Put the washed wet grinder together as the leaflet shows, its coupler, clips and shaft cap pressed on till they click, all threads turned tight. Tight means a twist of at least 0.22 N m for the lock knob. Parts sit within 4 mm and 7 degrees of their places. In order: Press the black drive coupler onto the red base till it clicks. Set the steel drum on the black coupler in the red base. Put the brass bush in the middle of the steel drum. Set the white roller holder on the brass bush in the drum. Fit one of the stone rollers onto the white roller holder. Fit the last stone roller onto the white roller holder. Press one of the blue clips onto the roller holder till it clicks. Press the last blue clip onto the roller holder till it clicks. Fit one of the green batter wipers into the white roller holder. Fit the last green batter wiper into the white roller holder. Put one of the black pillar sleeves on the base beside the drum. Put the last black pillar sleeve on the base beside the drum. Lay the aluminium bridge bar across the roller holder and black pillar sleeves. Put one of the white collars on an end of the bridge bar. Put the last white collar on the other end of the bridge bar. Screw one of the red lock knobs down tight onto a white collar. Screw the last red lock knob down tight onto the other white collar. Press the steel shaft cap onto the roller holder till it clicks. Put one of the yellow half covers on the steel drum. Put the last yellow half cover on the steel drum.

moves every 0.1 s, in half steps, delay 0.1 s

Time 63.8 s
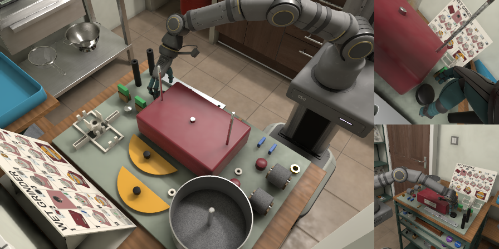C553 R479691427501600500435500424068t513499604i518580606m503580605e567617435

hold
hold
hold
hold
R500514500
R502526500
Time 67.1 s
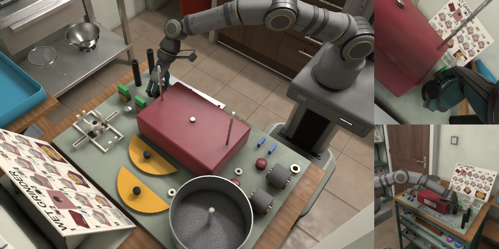C553 R478692426500600500435500424045t513512604i518569605m503569605e565620435

hold
hold
R500482498
R500462498
R502432498
R505406497
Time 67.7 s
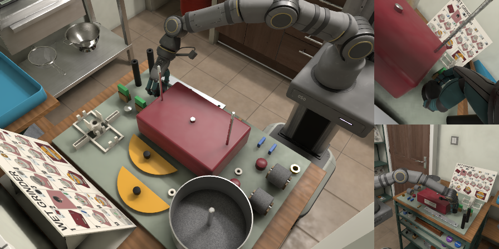C553 R478689426500600500435500424045t513512604i518569605m502569605e566618434

R511392496
R521394493
R539418486
R555448474500500502500
R576472456e566418468
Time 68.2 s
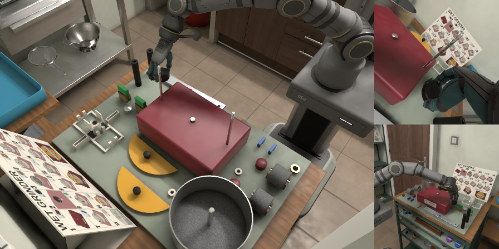C553 R482670424500600500435500424045t513512604i518569605m502569605e571608433

R591484436t502535489i499475495m502484496
R597488414t502539486i499473493m502483495
R592490397t503542483i499470492m502481495
R576496383
R559504374
